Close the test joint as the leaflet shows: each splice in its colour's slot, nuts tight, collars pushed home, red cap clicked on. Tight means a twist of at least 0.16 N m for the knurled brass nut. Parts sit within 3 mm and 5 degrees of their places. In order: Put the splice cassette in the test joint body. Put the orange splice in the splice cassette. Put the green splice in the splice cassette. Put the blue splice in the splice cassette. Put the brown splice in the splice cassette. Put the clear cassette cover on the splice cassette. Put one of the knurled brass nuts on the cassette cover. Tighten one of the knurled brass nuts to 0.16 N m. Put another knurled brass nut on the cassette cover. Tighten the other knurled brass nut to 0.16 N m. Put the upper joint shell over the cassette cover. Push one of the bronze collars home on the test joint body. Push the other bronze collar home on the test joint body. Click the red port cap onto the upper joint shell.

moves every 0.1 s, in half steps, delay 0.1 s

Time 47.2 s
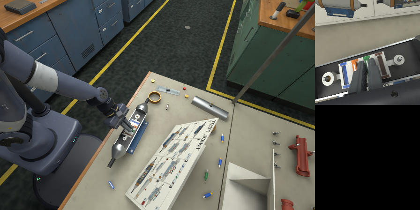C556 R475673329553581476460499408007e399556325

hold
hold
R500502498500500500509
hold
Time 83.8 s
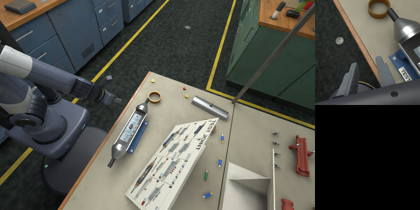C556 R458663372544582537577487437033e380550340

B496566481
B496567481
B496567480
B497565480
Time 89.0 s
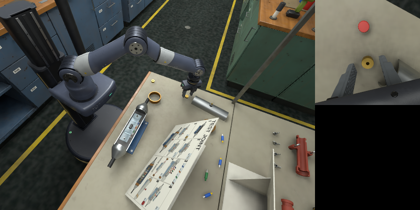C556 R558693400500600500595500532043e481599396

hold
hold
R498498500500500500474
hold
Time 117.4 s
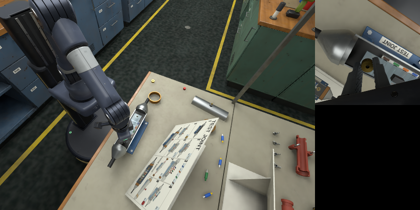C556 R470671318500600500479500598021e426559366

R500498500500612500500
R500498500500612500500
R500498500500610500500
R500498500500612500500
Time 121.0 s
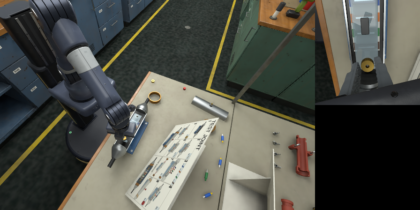C556 R470671318500600501600500505027e426559365

R500498500500388498500
R500500500500390500500
R498500500500390500500
R498498500500388500500
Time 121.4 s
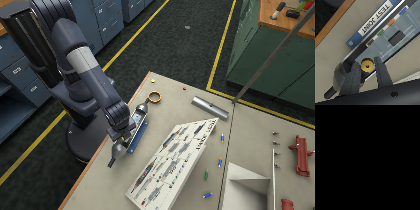C556 R470671318500600501563499578027e426559365

R498498500498388500500
R500500500500390500500
R500500500500390500500
R500498500500388500500
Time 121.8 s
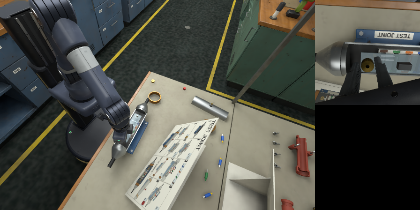C556 R470671318500600501485499599027e426559365

R498498500500388500500
R498500500500390498500
R498500500500390498500
R498498500500390500500
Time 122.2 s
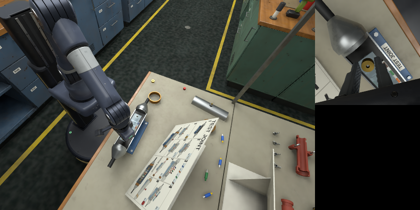C556 R470671318500600500416500555027e426559366

R500498500500388500500
R500500500500388500500
R498500500500414500500
R498498500500458500500
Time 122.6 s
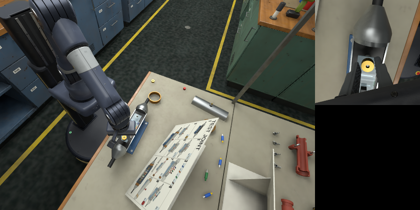C556 R470671318500600500403500476027e426559366

hold
hold
R500500500500502498486
hold
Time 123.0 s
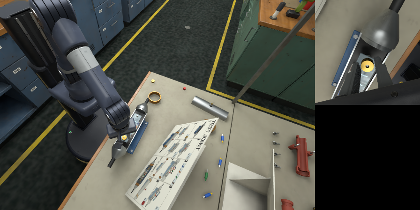C556 R470671318500600500406500467027e426559366

R498500500500500500500
hold
R498500500500524500500
R498500500500568500500
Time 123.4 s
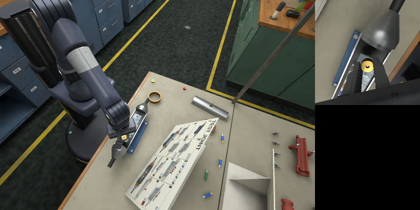C556 R470671318500600500405501469022e426559366

R498500500500596500500
R498500500500606500500
R498500500500608500500
R500500500500608500500
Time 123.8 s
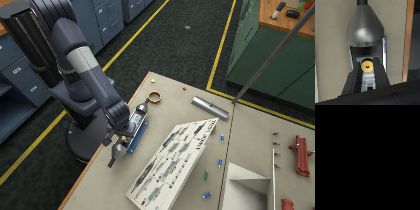C556 R470671318501600500408500539022e425559366

R500500500500606500500
R500500500500608500500
R500500500502608500500
R500500500502606500500
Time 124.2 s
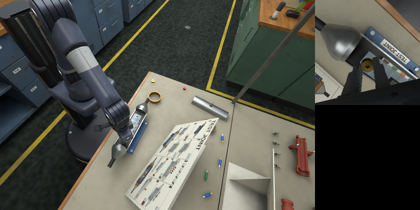C556 R470671318500600500464500593022e426559366

R500500500500608500500
R500500500500610500500
R500500500500608500500
R500500500500606500500
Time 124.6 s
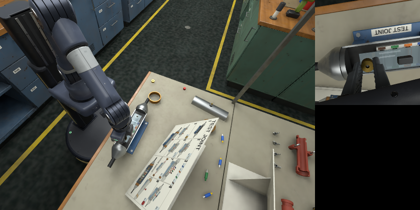C556 R470671318500600500543500590022e426559366

R500500500500606500500
R500500500500608500500
R500500500500606500500
R500500500500606500500
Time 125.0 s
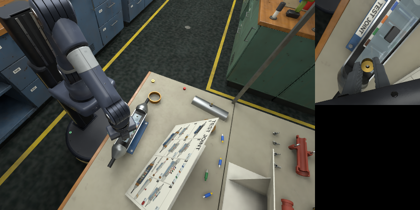C556 R470671318500600500595500532022e426559366

R500500498500610500500
R500500498500608500500
R500500498500584500500
R498500500500542500500
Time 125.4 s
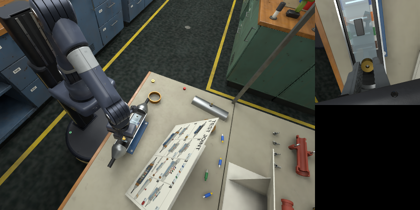C556 R470671318500600500590500456022e426559365

hold
hold
hold
hold
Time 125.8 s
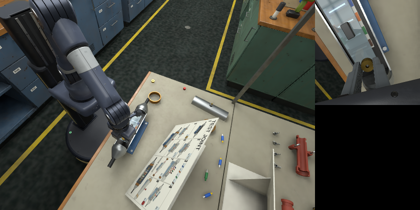C556 R470671318500600500584500446022e426559366

hold
hold
R500498500500500500510
R500498500500500500507
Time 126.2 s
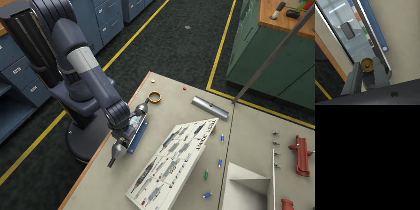C556 R470671318500600500584500446022e426559366

hold
R498500500
hold
hold
